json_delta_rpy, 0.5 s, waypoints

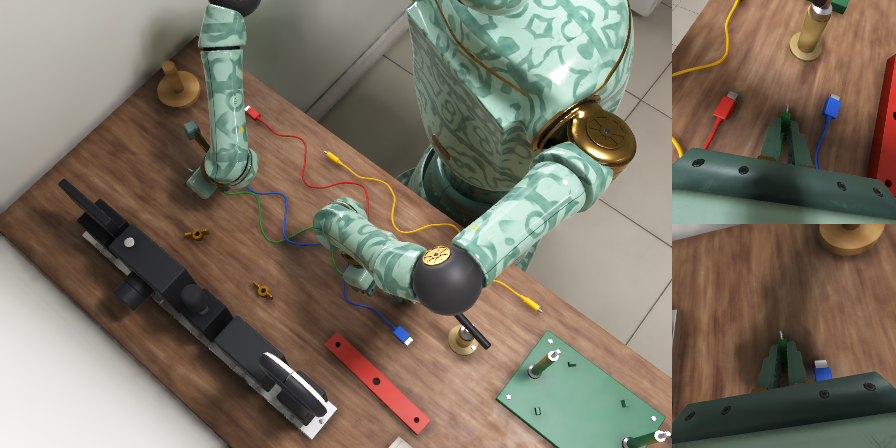R 587 -222 16, 24 -52 -82, -92 -40 -1, 10. L 384 195 16, -25 53 -81, 90 43 0, 11. Base. Camera 644 490 1268, -17 -35 -92, -85 52 -4

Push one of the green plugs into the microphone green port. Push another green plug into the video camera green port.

{"right": {"position": {"x": 7.7, "y": 12.8, "z": 76.8}, "rotation": {"roll": -0.1, "pitch": -0.2, "yaw": 25.7}, "grip": 0.00}, "left": {"position": {"x": 46.3, "y": -39.5, "z": 97.5}, "rotation": {"roll": -0.5, "pitch": 0.0, "yaw": -31.0}, "grip": 0.00}, "base": {"forward": 0.1, "left": 0.0, "turn_left": 0.0}}
